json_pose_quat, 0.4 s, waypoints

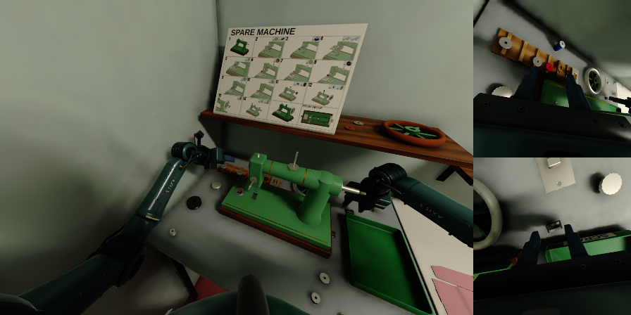R 518 -406 843, 24 -9 -97, -35 -94 0, 42. L 634 85 946, 60 -54 -59, -30 -84 46, 47. Base. Head 4 36. Camera 116 6 1345, 80 6 -59, 7 -100 0
{"right": {"position": [0.518, -0.406, 0.843], "rotation": [0.024, 0.975, -0.178, 0.126], "gripper": 0.042}, "left": {"position": [0.634, 0.085, 0.946], "rotation": [0.279, 0.891, -0.055, 0.355], "gripper": 0.047}, "base": [0.000, 0.000, 0.000], "head": [0.072, 0.633]}

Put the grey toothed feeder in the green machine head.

{"right": {"position": [0.524, -0.411, 0.813], "rotation": [0.017, 0.984, -0.126, 0.127]}}
